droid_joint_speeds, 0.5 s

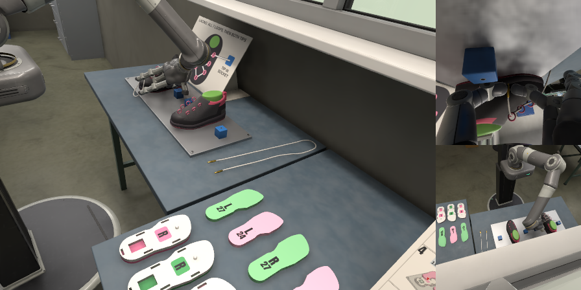R joints -14 64 -43 92 44 106 95, 614 31 42, -6 70 -72, -98 10 17, 6, tips 0 -14 158, 30 113 166, 0 15 158, -30 113 166. Torso joints 754. Base. Camera 50 -923 532, 56 59 -58, 76 -64 9

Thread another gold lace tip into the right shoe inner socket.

[0.00, -0.01, 0.02, -0.08, -0.10, 0.04, -0.01, 0.92, 0.000, 0.000, 0.000, 0.000, 0.011, -0.010, 0.000, 0.002, 0.002, 0.000, 0.011, -0.009, 0.000, 0.000, 0.000, 0.000]
